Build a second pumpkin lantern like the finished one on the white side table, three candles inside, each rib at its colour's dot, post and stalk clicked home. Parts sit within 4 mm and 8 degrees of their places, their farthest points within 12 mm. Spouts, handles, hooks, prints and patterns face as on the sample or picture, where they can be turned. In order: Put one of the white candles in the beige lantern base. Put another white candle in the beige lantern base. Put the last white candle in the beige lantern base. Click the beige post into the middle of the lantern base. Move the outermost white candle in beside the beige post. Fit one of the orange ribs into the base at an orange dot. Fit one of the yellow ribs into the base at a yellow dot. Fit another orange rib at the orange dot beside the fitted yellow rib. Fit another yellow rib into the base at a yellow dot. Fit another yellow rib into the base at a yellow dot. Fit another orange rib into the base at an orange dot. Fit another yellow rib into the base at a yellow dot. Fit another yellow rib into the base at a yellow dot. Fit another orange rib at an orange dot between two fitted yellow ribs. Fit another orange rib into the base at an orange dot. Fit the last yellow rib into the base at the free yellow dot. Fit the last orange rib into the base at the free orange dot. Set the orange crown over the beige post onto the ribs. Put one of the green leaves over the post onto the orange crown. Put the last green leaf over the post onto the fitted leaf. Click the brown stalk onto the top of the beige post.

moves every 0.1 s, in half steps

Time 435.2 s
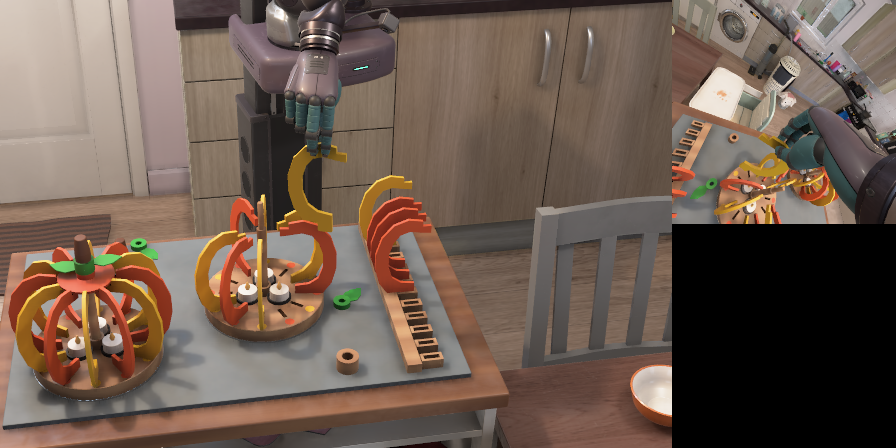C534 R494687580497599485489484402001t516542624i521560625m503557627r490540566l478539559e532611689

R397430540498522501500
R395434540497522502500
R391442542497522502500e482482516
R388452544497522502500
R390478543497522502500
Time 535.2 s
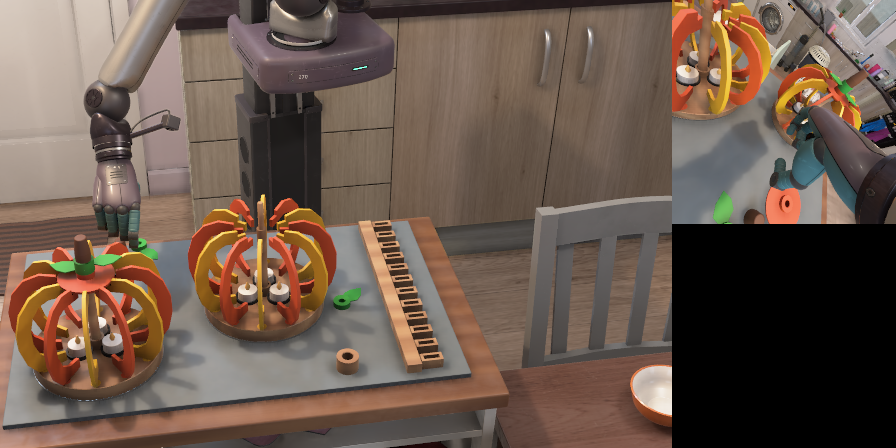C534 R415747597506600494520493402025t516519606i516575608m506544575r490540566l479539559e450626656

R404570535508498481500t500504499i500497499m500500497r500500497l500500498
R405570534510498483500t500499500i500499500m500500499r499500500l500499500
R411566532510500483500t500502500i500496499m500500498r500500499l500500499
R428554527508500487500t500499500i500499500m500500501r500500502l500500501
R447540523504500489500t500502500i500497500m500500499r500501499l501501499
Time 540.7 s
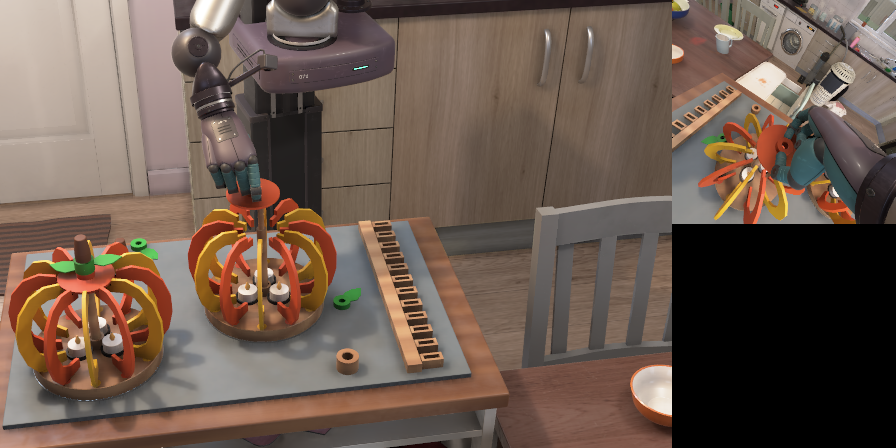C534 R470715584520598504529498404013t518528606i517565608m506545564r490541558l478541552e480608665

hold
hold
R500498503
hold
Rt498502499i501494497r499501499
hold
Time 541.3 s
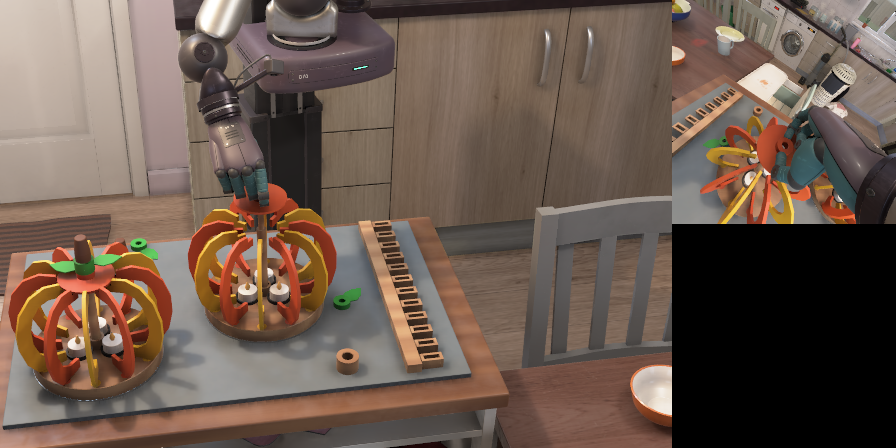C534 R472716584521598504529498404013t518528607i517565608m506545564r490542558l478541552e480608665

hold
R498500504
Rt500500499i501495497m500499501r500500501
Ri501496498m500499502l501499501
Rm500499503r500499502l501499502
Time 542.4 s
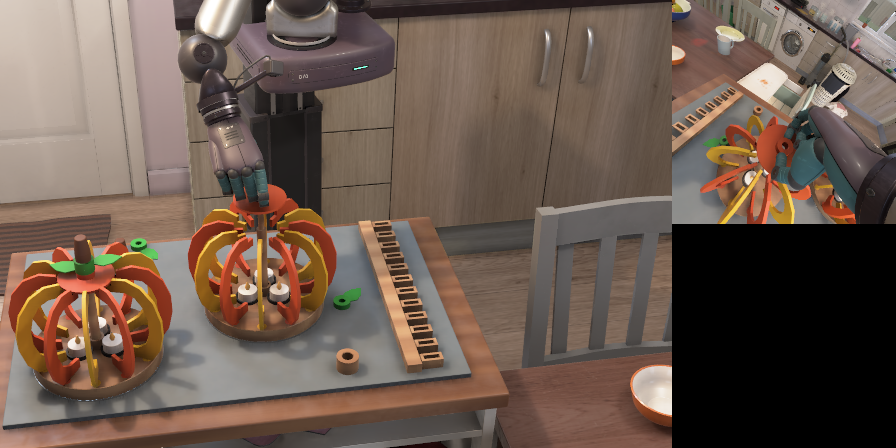C534 R471717584521598504529498404013t517527606i518564608m506544568r490542560l479540554e480608665

R500518503
R500528503
R500536503
R500538503
R500536503
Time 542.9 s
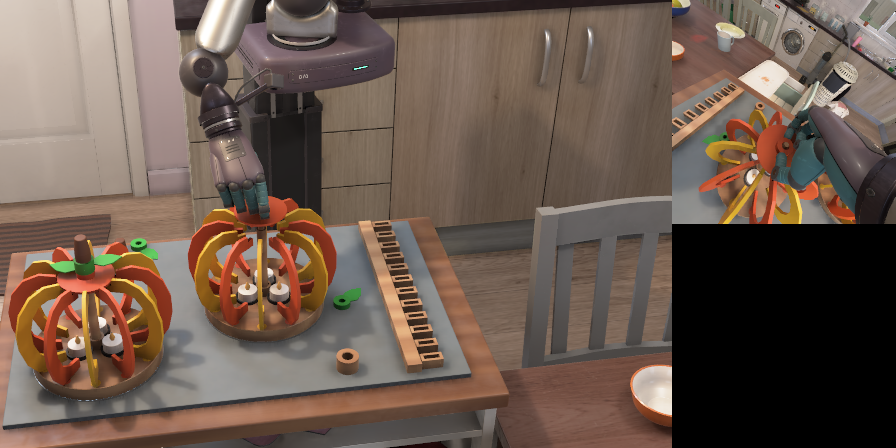C534 R471724584521598504529498404013t517527606i518564608m506544568r490542560l479540554e478611661

R501532502
R501528502
R500522503
R498514501
hold
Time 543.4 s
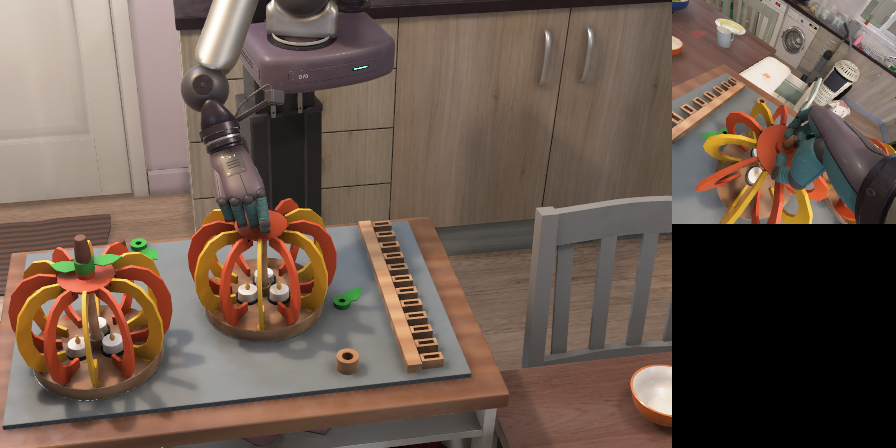C534 R472730584521598504529498404013t517527606i518564608m506544568r490542560l479540554e476614658

hold
hold
Rt500501500i500497499
Ri500499500
Rt500499500i500501500
Rt499496500i500503500
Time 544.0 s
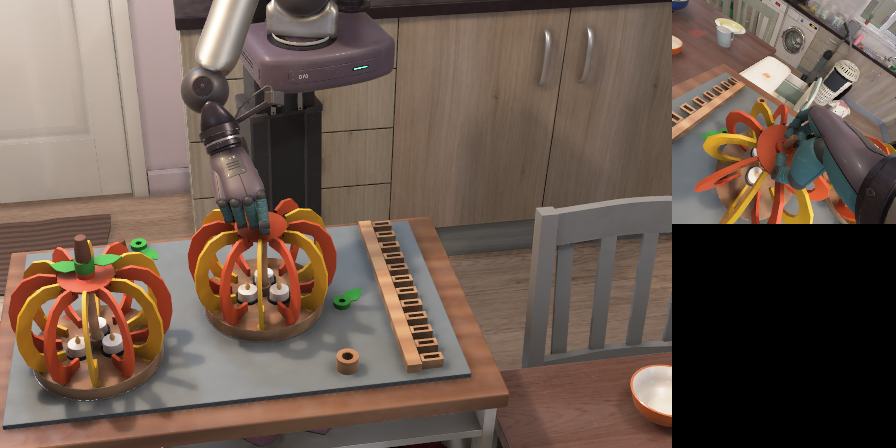C534 R472730584521598504529498404013t517527607i518565608m506544568r490542560l479540554e476614658

Rt499494500i500505500
Rt499492501i499509500m500500503r500500502l500500502
Rt499494500i499506500m500500505r500498503
Rr500498503
R500496503m500500503r500499503l500500502
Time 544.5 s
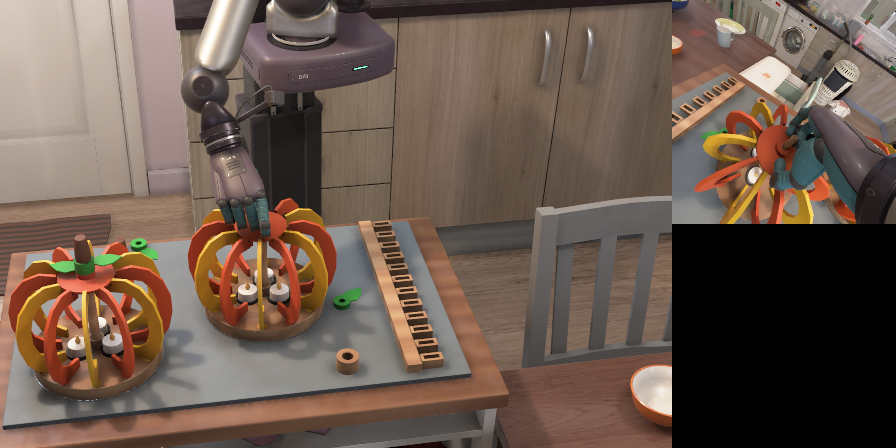C534 R472730584521598504529498404026t516518607i517573608m506544572r490540563l478540556e476614658

R500474503t501499500m500500502e516490511
R496448505500498500500t501500500r500500502l500500502
R484424515500490500500t500502500
R468418524500480500500t500503500r500500501
R449438536500468500500l501499501
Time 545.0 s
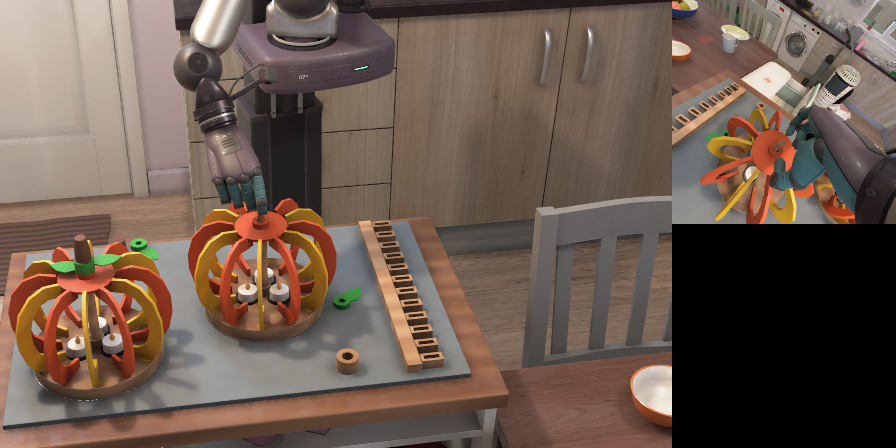C534 R469719586520598505534497406025t516519607i517573608m506544574r490540566l478540558e478609664

R439468541500462500500
R432498546502458499500
R432516549502458499500
R432528549500458500500
R435536549500458500500
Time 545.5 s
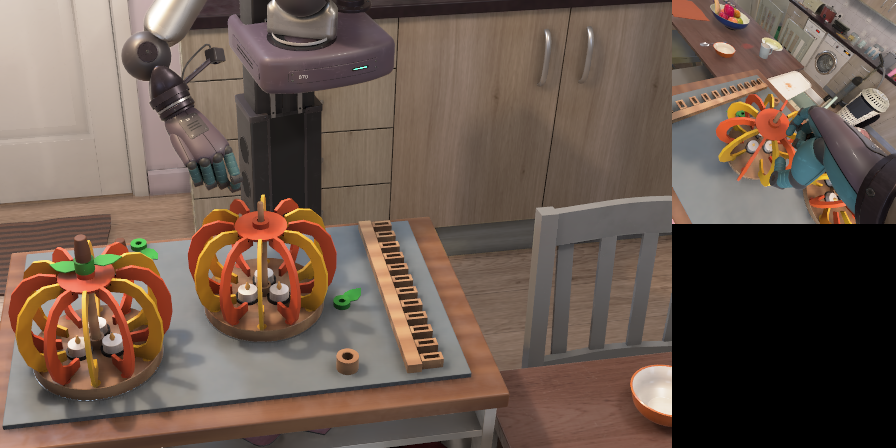C534 R454717596518598511561498421024t517520607i517573608m506544574r490540566l479539559e468612662

R433542548500456500500
R433548548500456500500
R433552548501458502500e452552466
R435556549501458502500
R435560549500458500500
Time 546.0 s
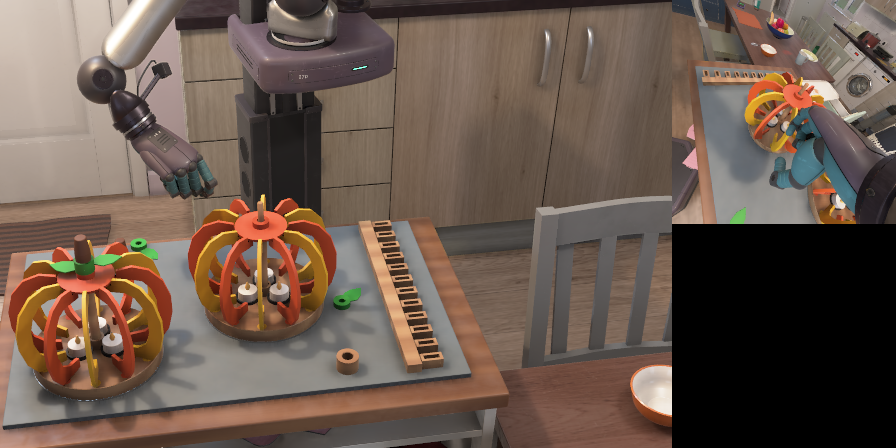C534 R439728606513598516584498446024t517520607i517573608m506544574r490540566l479539559e457623655

R435564549500458500500
R435568549500458500500
R435572549500458500500
R435578549500458500500
R436582548501458502500e459580479
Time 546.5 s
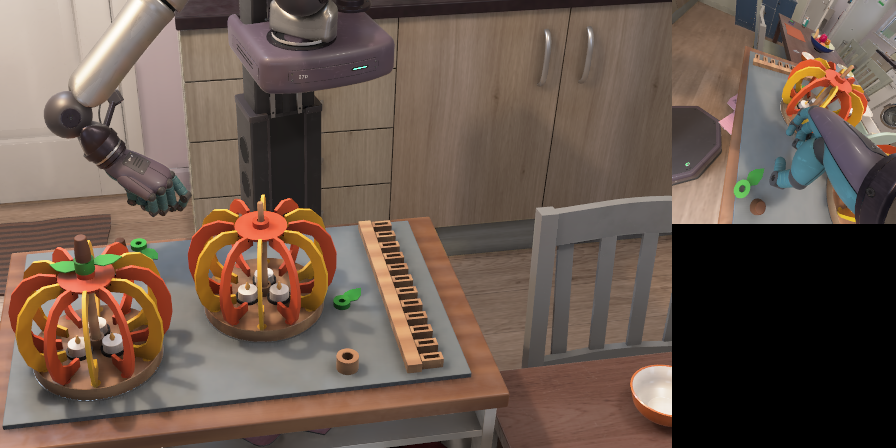C534 R424745617507598520597498477024t517520607i517573608m506544574r490540566l479539559e444638650

R439586546501460502500e464584479
R447586543500464500500e467584483
R458578534500472500500
R474562522498482501500
R488538511498490501500
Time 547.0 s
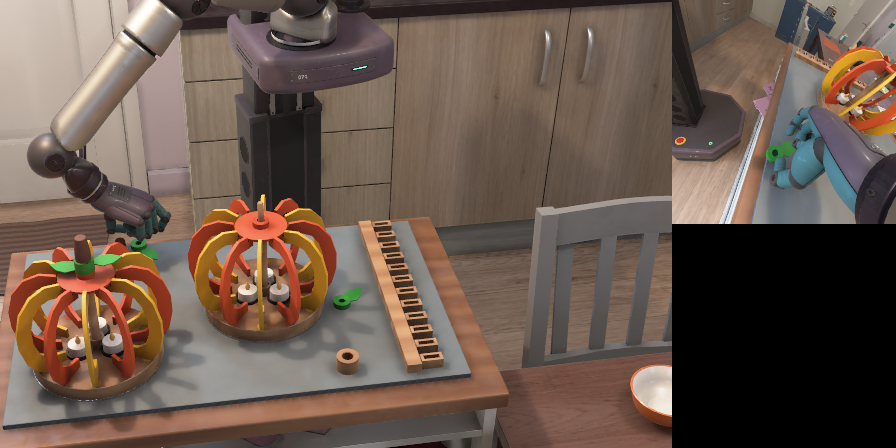C534 R412763625502598521600498502024t517520607i517573608m506544574r490540566l479539559e437655647

hold
R500502503
hold
hold
R502506503
R502516503501500502500
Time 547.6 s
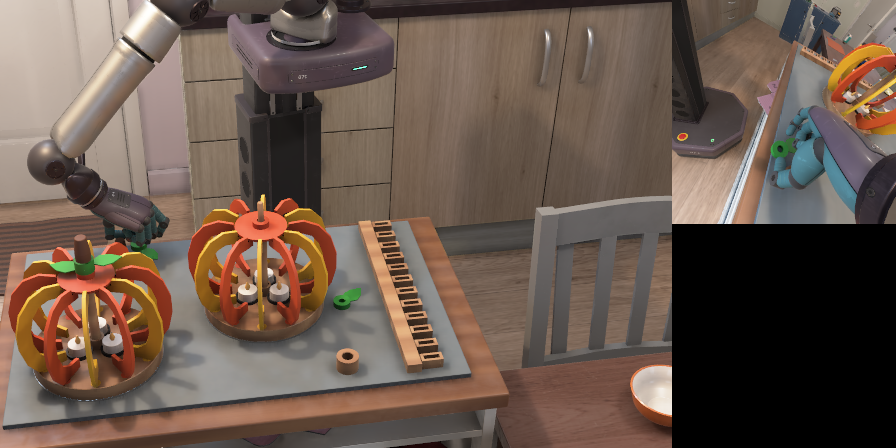C534 R411765626501598521600498504024t517520607i517573608m506544574r490540566l479539559e436657647

R502522503
R501522502
R500518503
R500512503
hold
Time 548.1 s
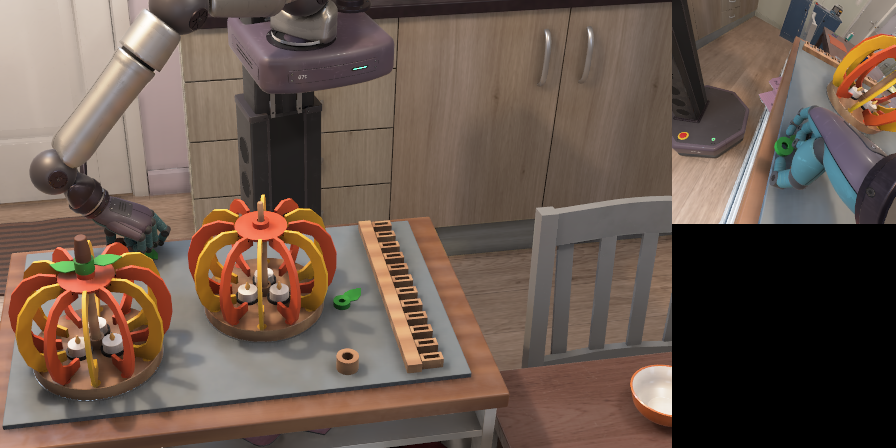C534 R411770626501598521600498504024t517520607i517573608m506544574r490540566l479539559e436660646

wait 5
R504500502
hold
hold
hold
Rt500504500i500495500
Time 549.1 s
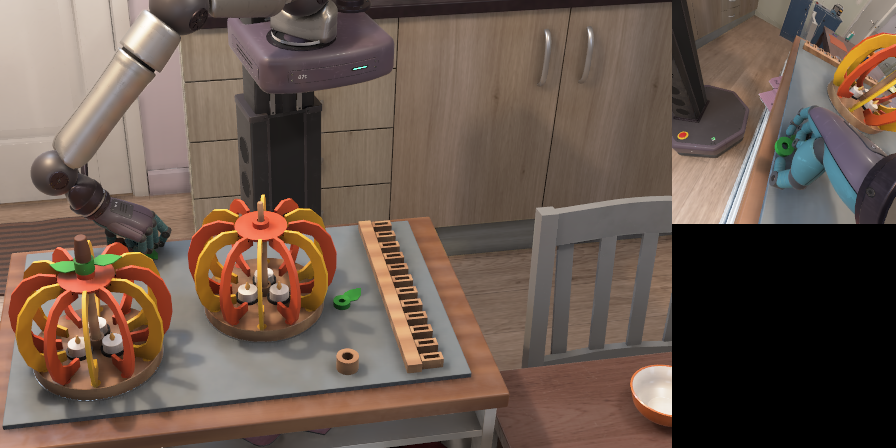C534 R412770626501598521600499504024t517520607i517573608m506544574r490540566l479539559e436660646

hold
Ri501495500
Rt500504500i500495500
Ri500495500
Ri500495500
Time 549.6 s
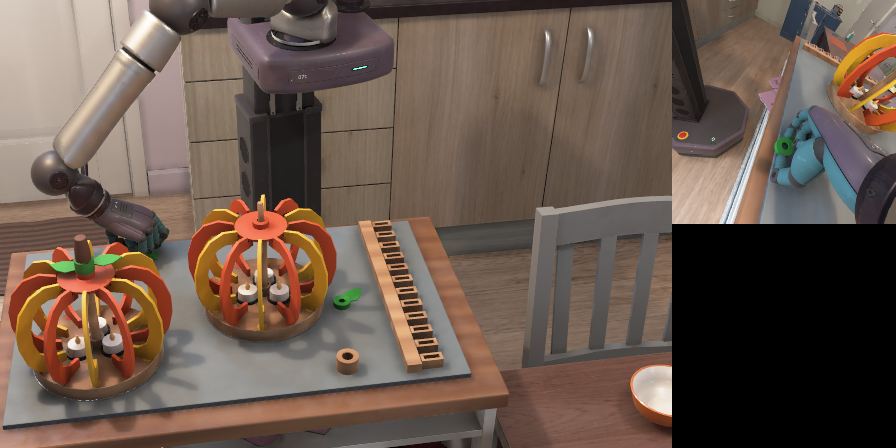C534 R412770626501598521600499504016t517524607i517566608m506544574r490540566l479539559e436660646

Rt500499500i500499500
Rt500501499i500498498m500500499r500500499
R500494503t500503499i501497498m500500497r500500497l500500497
R500472503500502500500
R503446500500506500500t500504499i500496499m500500497r500500497
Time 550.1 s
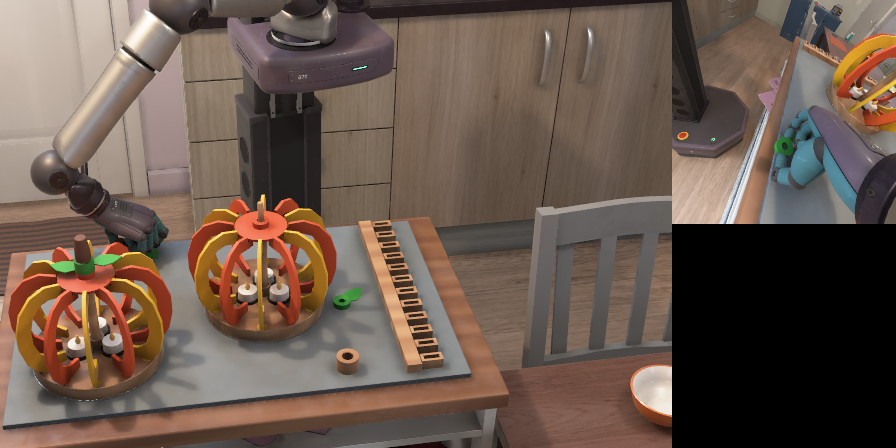C534 R412769626501598521600498503014t517526606i518565608m506544572r490540564l479539557e436659646

R512430493500518500500t500501499i500496499m500500497r500500497l501501498
R525430486500530500500i500497499m500500497
R531438481500540500500r500501498l500501498e518440511
R534446479500542500500l500500499e520446510
R534454479500544500500t500501500e520448513
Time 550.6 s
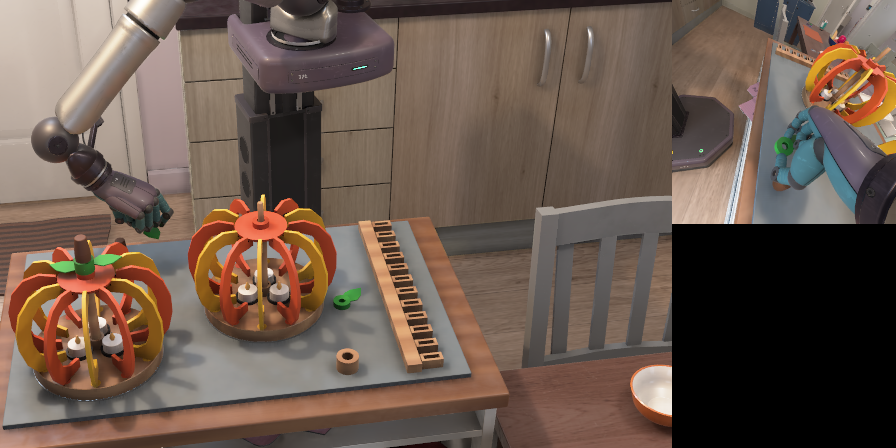C534 R417755622505598521598499481014t517526606i517565608m506544568r490541560l479540554e439646649

R532458479500544500500e520452513
R533460480499544498500
R533462480499544498500
R534464479500544500500
R534464479500544500500
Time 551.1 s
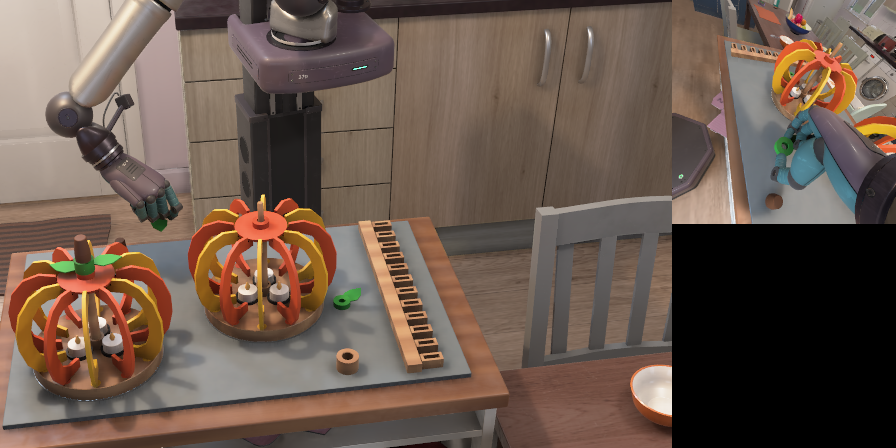C534 R424746617512598518586498449014t517526607i517565608m506544568r490541560l479540554e444635652

R534464479498544501500
R533466480498544501500
R534466482500544500500
R534468482500544500500
R534468479500544500500
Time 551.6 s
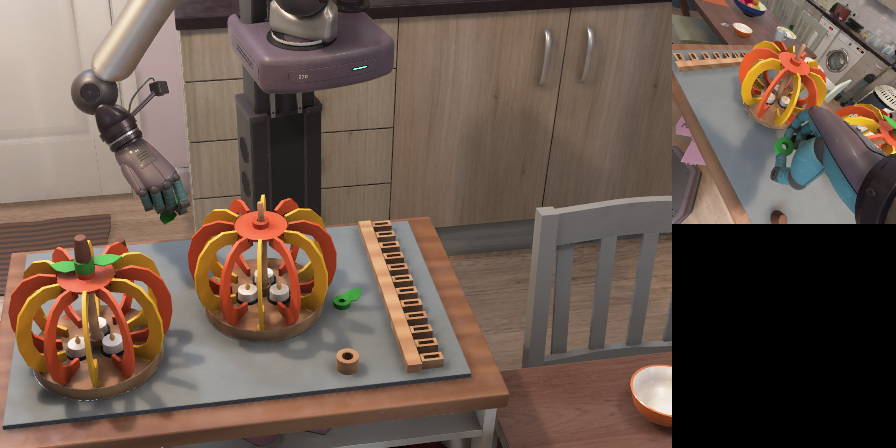C534 R432739612517598513563499422014t517526607i517565608m506544568r490541560l479540554e451624657

R534468479498542501500
R534470479498542501500e543460520
R536470481498544501500e546462521
R536470481500544500500
R534470482500544500500
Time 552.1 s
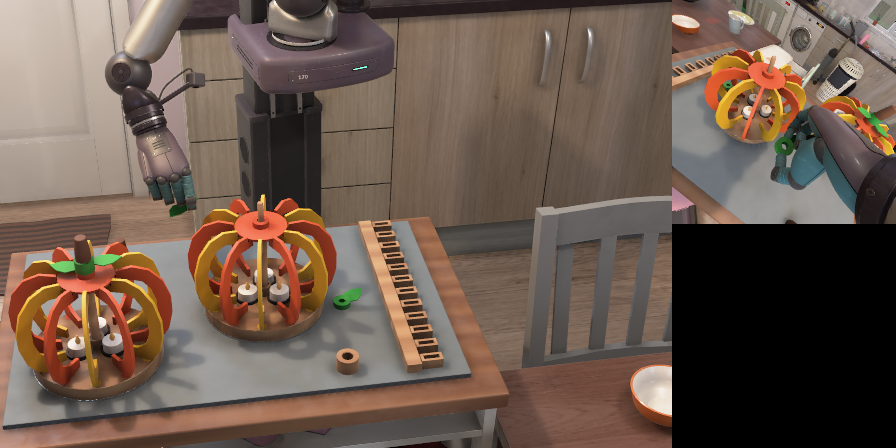C534 R440732606520598506533499406014t517526607i517565608m506544568r490541560l479540554e460615662

R533472480500544500500
R533474480500544500500
R536474481500544500500
R536474481498544501500
R536474481498544501500
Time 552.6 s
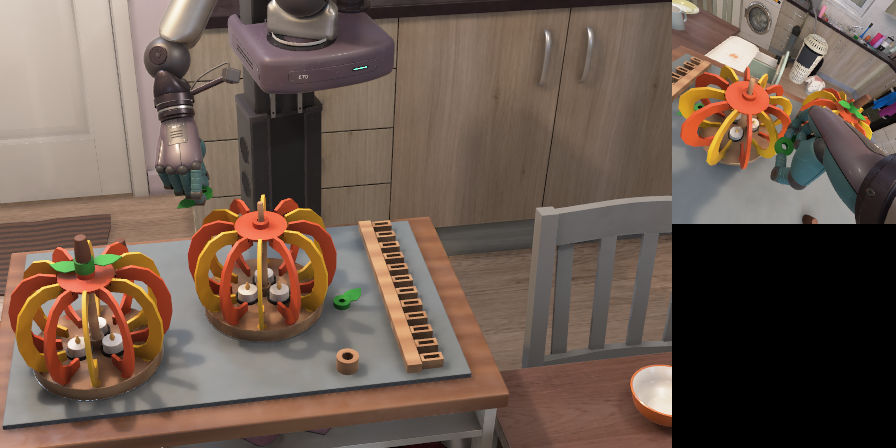C534 R447727601521598499499499400014t517526607i517565608m506544568r490541560l479540554e470607668

R534474479500542500500
R534474479500542500500
R534476479500544500500
R536476481498544501500
R536478481500544500500
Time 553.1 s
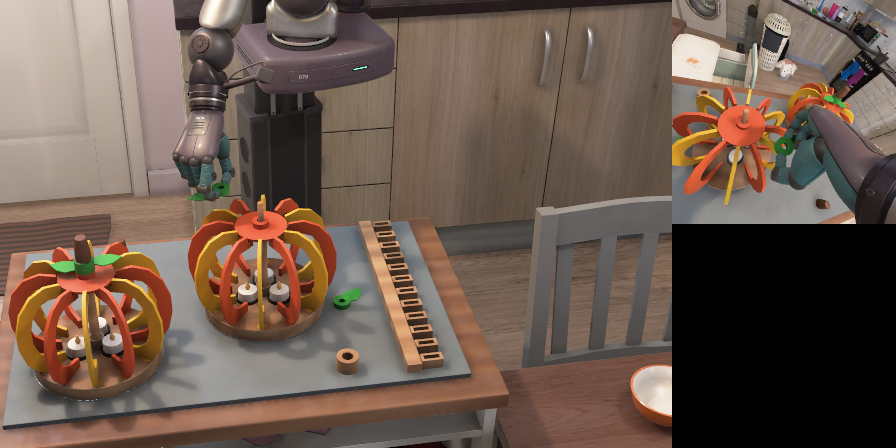C534 R455721595519598492465499406014t517526607i517565608m506544568r490541560l479540554e479602674

R536478481500544500500
R533480480500544500500
R534480479500544500500
R534482479500542500500e536500501
R534484479500542500500e539502495
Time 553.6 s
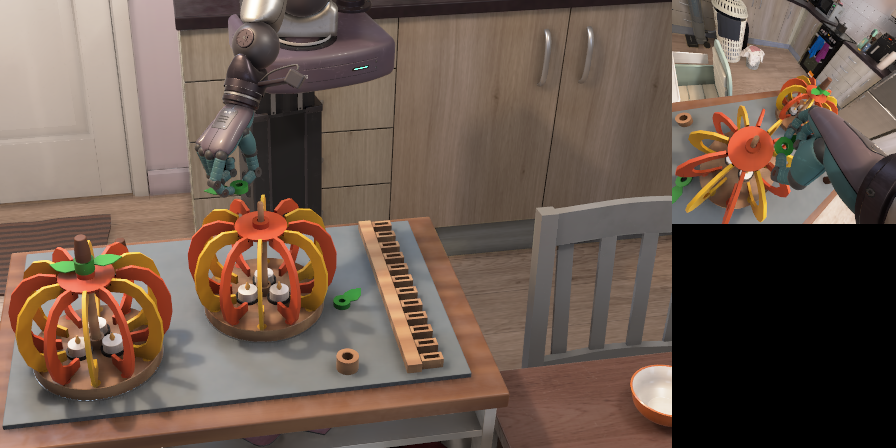C534 R463717590516598486435499424014t517526607i517565608m506544568r490541560l479540554e486601676

R536488481500542500500e538506491
R533492480498544501500
R533496480498542501500
R526506485500534500500
R522514489500524500500
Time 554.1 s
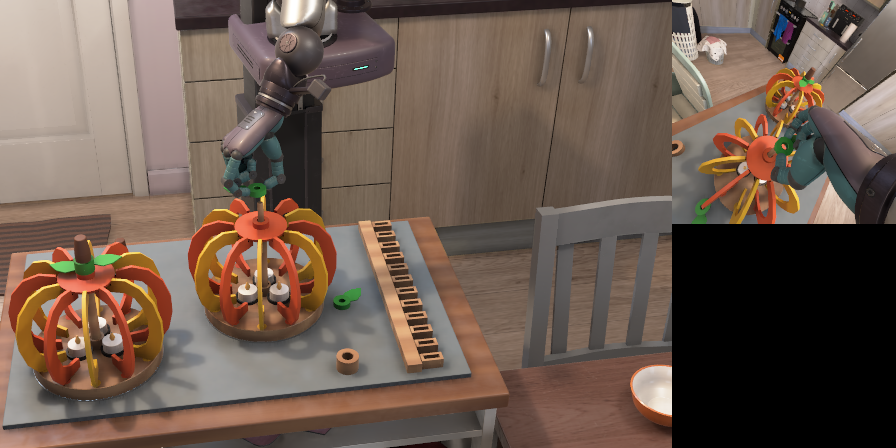C534 R470716585510598481415499448014t517526607i517565608m506544568r490541560l479540554e494603673

R511512494500514500500
hold
R498500501500502500500
hold
hold
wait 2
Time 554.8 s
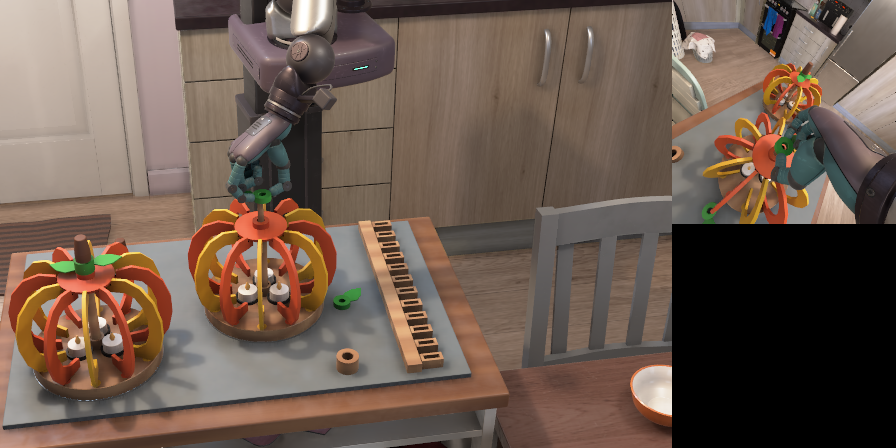C534 R472718584509598481411499454014t517526607i517565608m506544568r490541560l479540554e495605671

R498500501
R496500501
hold
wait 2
R497502502
R495506504500502500500
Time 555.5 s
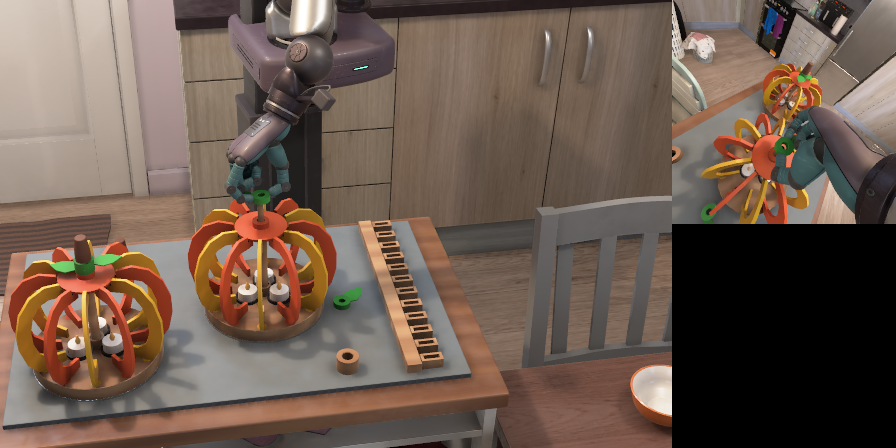C534 R471718584509598481411499454014t517526607i517565608m506544568r490541560l479540554e495605671

R495510504
R497514502
R498522501
R498530501
R500532503
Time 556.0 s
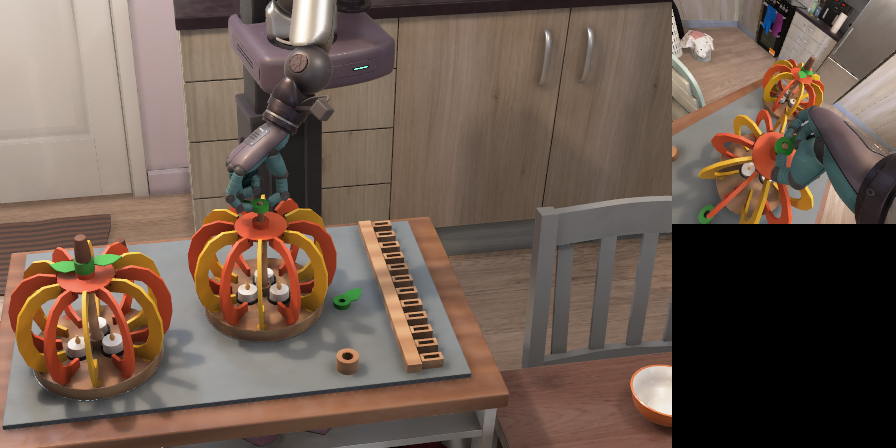C534 R471723584508598481411499454014t517526607i517565608m506544568r490541560l479540554e497607668

R500530503
R498524501
R498520501
hold
hold
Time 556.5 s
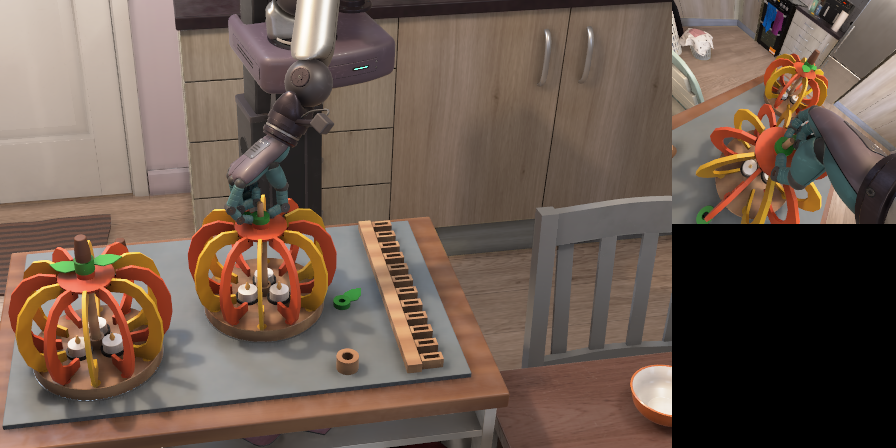C534 R471728584508598481411499455014t517526607i517565608m506544568r490541560l479540554e499610665

hold
Ri500498499
Ri500499500
Rt500499500i500501500
Rt500496500i500503500
Rt499494501i499505499
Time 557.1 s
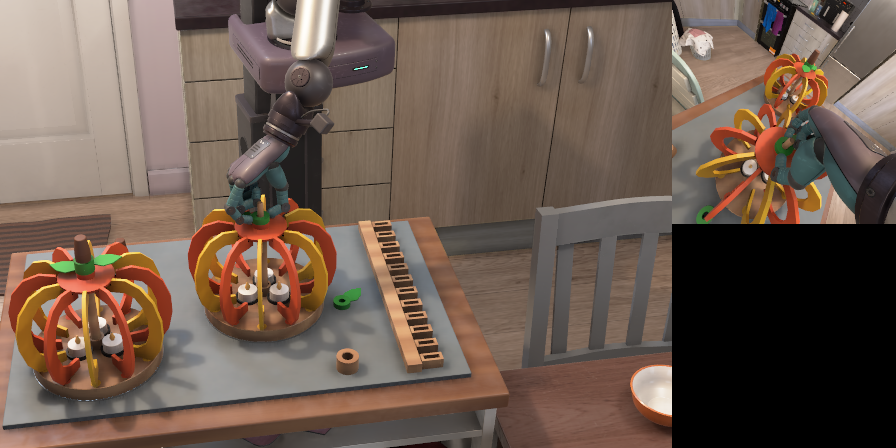C534 R471728584508598481411499454016t517524607i517567608m506544568r490541560l479540554e499610665

Rt499493500i499508499m500500503r500500502l500500502
Rt499498500i499506500m500500504r500500504
Ri500503500m500500505r500500504
R500496503r500500502l500500502
R500476503m500500502r500500502
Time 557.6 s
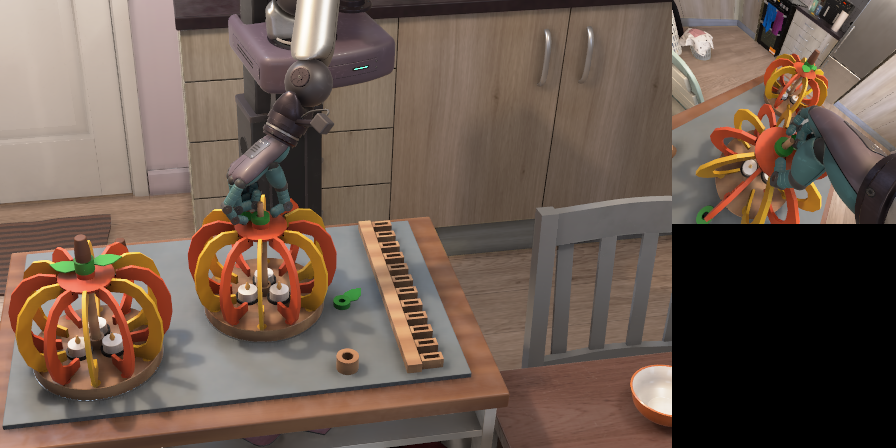C534 R471728584508598481411499454024t516520607i517574608m506544573r490541564l478540557e499610665

R498454504500498500500l500500502
R495452516500486500500
R491468532500472500500r500500501
R493484540500462500500
R495490539500458500500l501499501e501480534
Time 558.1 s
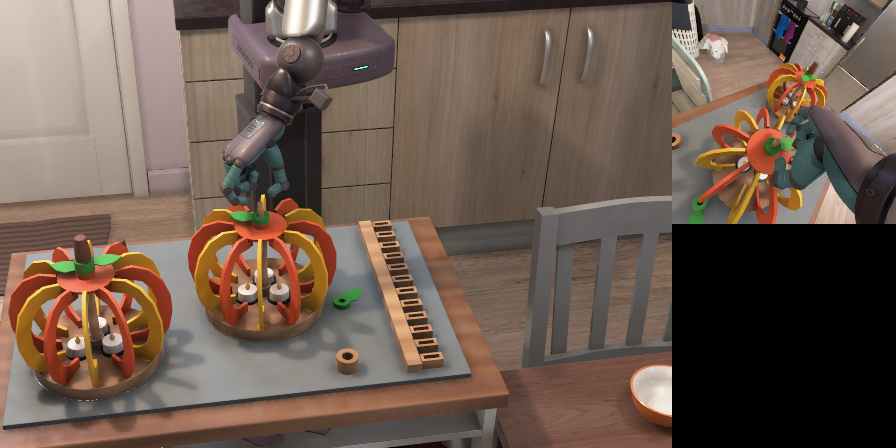C534 R470720588511598482418498442024t516520607i517574608m506544574r490540566l478540558e495604673

R497494532500460500500
R499496528500464500500
R499498526500468500500e562508509
R501498527500464500500e587518502
R503494528500460500500e576520500
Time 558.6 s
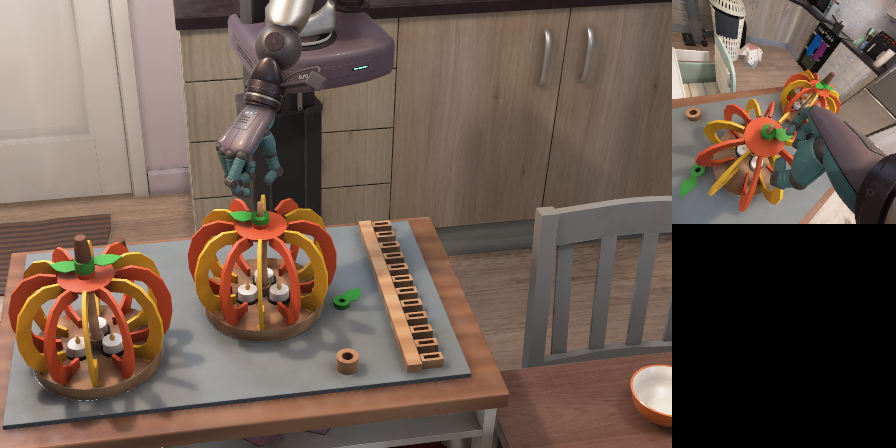C534 R470720595515598486438499421024t516520607i517574608m506544574r490540566l479539559e504603676

R503492528497456500500
R502492526499456498500
R502496526499454498500
R505498524500454500500
R508498524500454500500
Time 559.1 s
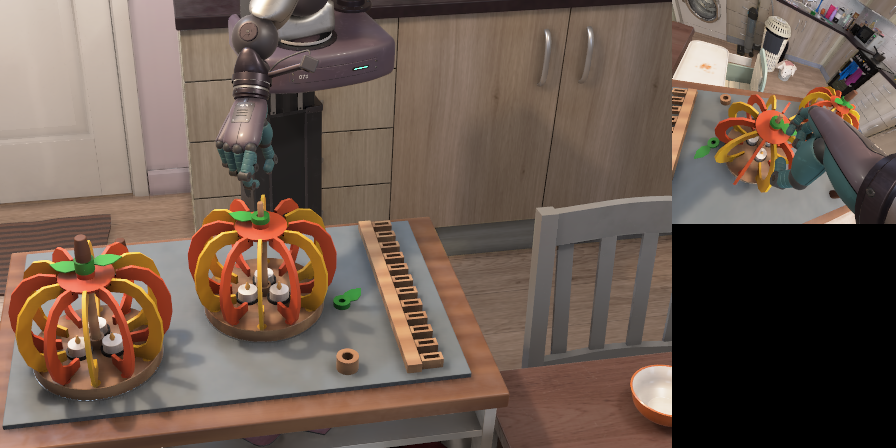C534 R471719601519598492469498405024t516520607i517574608m506544574r490540566l479539559e507604676

R510498523500456500500
R508498521499456498500
R510500520499454498500
R512500519500454500500
R513500518500454500500
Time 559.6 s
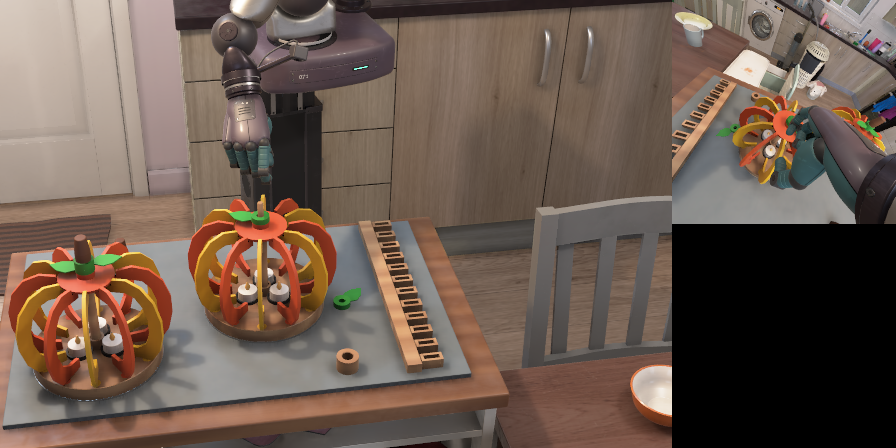C534 R474719605521598499505498400024t516520607i517574608m506544574r490540566l479539559e502605673

R515500516500454500500
R515502516499454498500
R516502515499454498500
R518502514499456498500e493514475
R517502512500456500500e496516475
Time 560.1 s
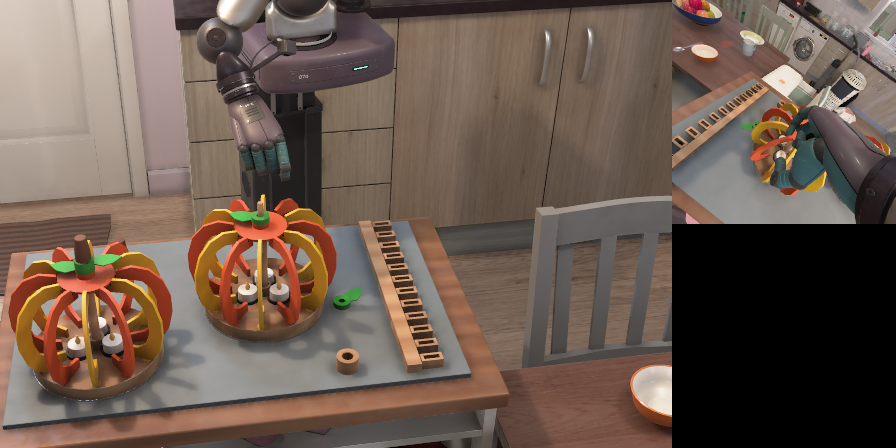C534 R478719609520598505540497408024t516520607i517574608m506544574r490540566l479539559e499606669

R520504513500456500500
R520504513500454500500
R520504510500454500500
R520506510502454499500
R522506509500454497500
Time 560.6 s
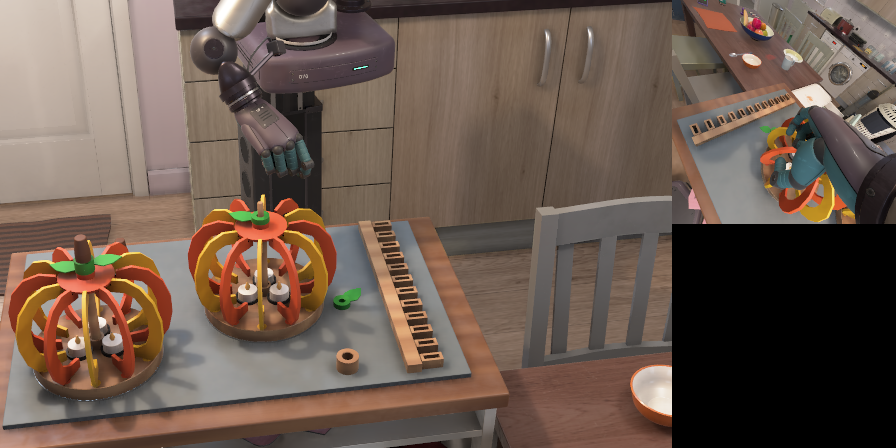C534 R483720611517598512569497428024t516520607i517574608m506544574r490540566l479539559e498610664

R523506508499456498500
R525506506499456498500e506520478
R525506506500454500500
R525508506500454500500
R525508503500454500500
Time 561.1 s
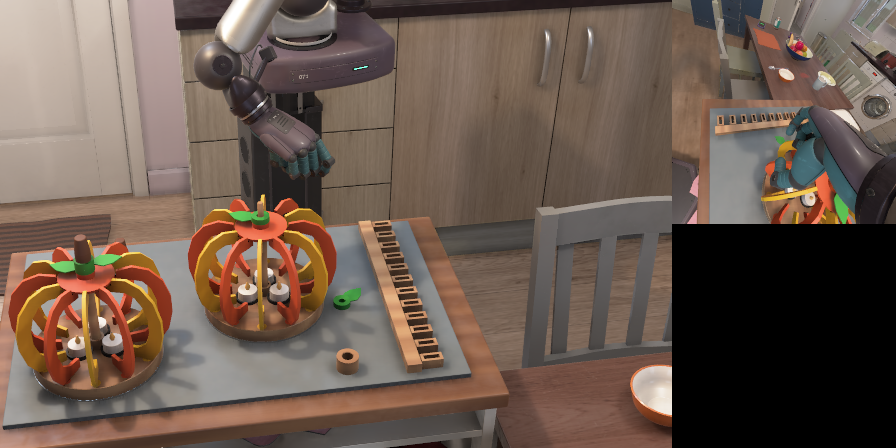C534 R488722612512598517590497457024t516520607i517574608m506544574r490540566l479539559e499614660

R525508503500456500500
R527510502502454499500
R527510502500454497500
R527512502499454498500e516526478
R526512501500456500500
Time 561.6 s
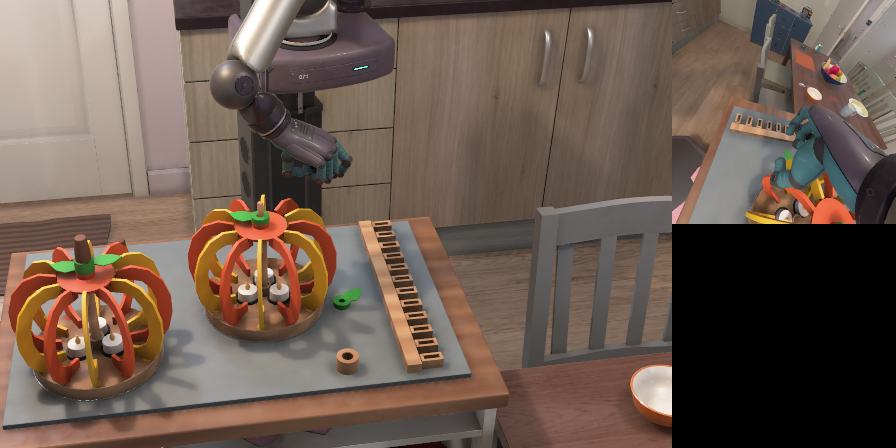C534 R494724613506598520600496492024t516520607i517574608m506544574r490540566l479539559e500618655

R527512499500456500500
R529512498500456500500
R530514497499454498500
R528514497500454500500
R528516494502454499500e524534482
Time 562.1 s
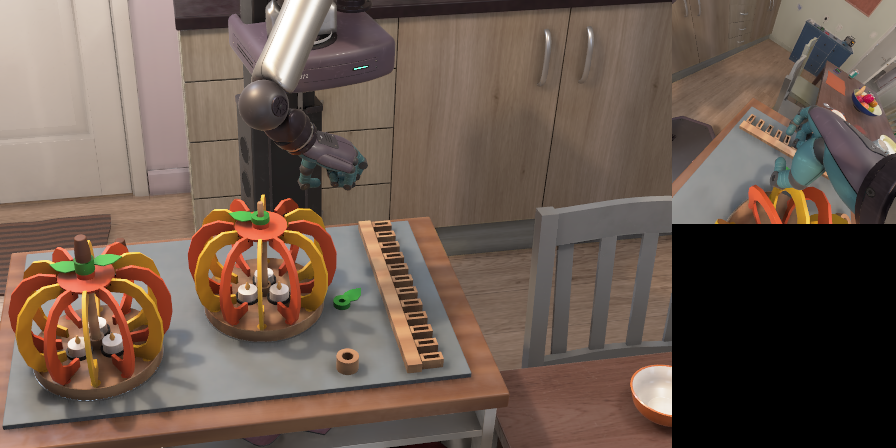C534 R500728612498598521596496527024t516520607i517574608m506544574r490540566l479539559e504624651

R528516494502456499500e527536482
R528518494502454499500
R527518492500454500500
R526520491500454500500
R527522489499456498500
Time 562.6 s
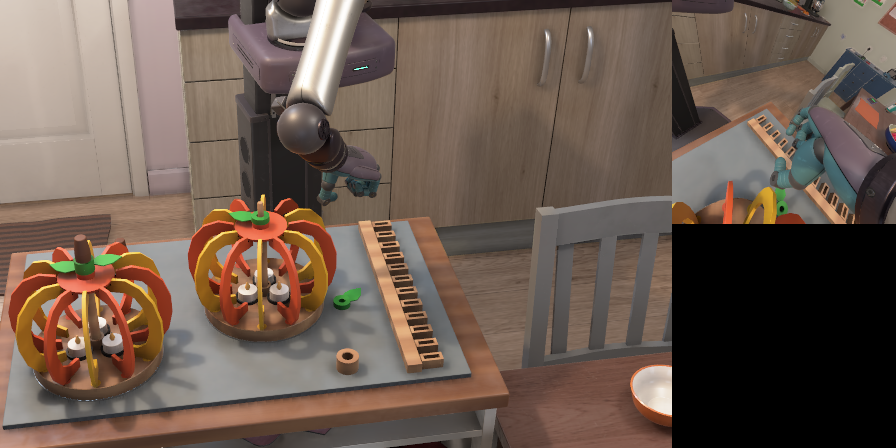C534 R506732610491598520580495559024t516520607i517574608m506544574r490540566l479539559e510631648

R526524488499456498500
R525526486500456500500
R522526483500454500500e531548484
R521528482500454500500
R519532478500454500500
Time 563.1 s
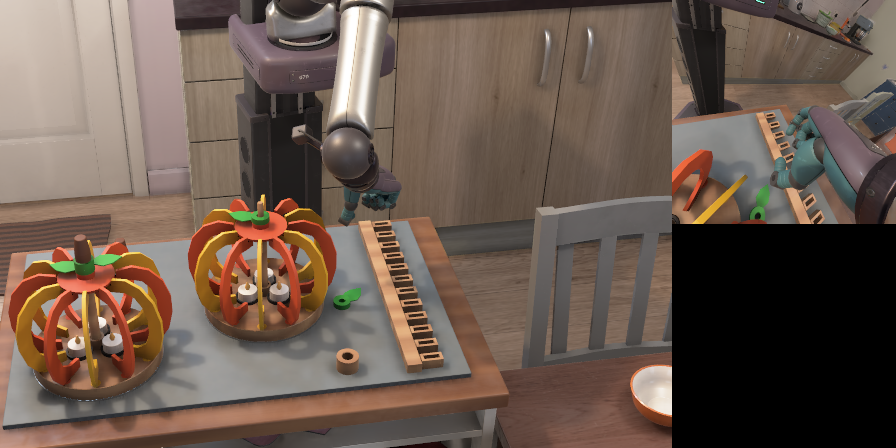C534 R512738606485598516555495584024t516520607i517574608m506544574r490540566l479539559e516640645

R518534477500454500500
R512540473500456500500e506556478
R509544468500456500500e500560477
R499552463500456500500e494570472
R491558454500454500500e488580471
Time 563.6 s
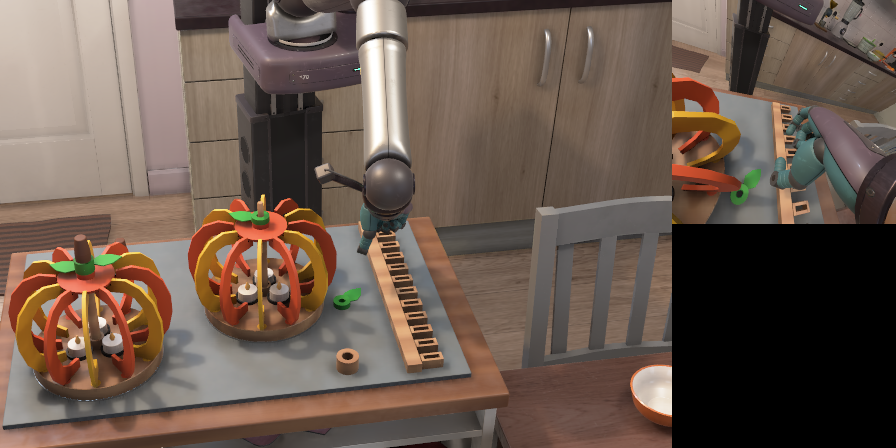C534 R514747599481598510522494597024t516520607i517574608m506544574r490540566l479539559e517653640

R473570445500460500500e473600465
R457576440500466500500e469616469
R446572445500478500500
R450556457499486498500
R466532475
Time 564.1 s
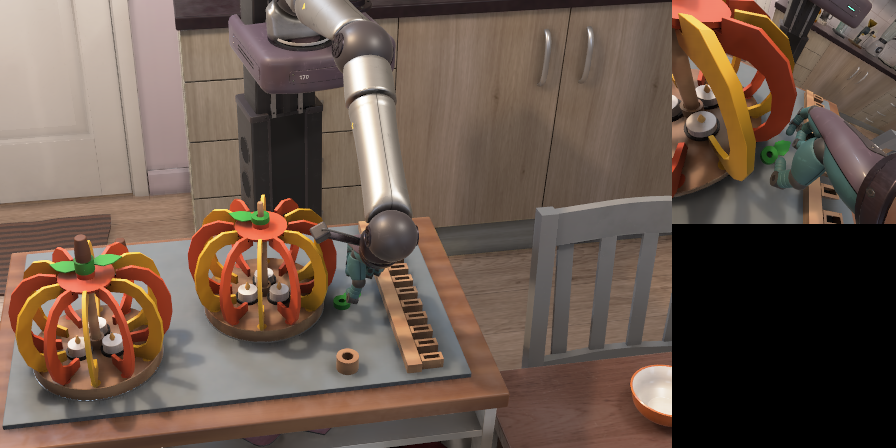C534 R506763586479598506499494600024t516520607i517574608m506544574r490540566l479539559e510676634

hold
hold
hold
R498508501
R497518500
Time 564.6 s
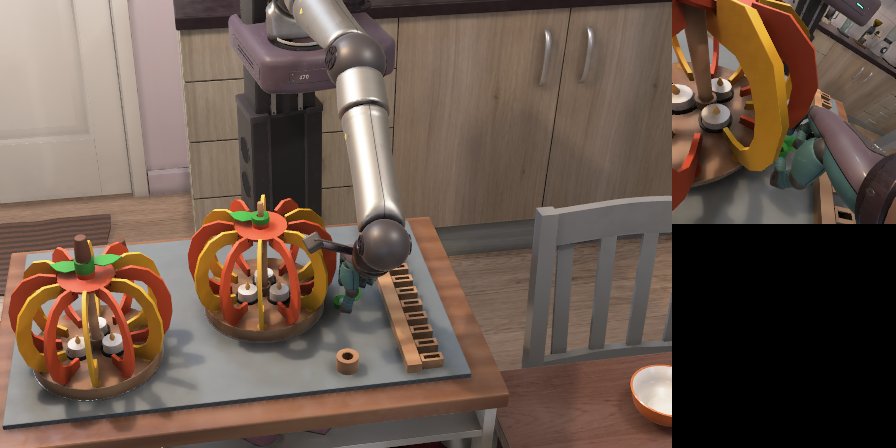C534 R504766584479598505497494600024t516520607i517574608m506544574r490540566l479539559e509680633

R496524501
R496522501
R497518502
R498512501
hold
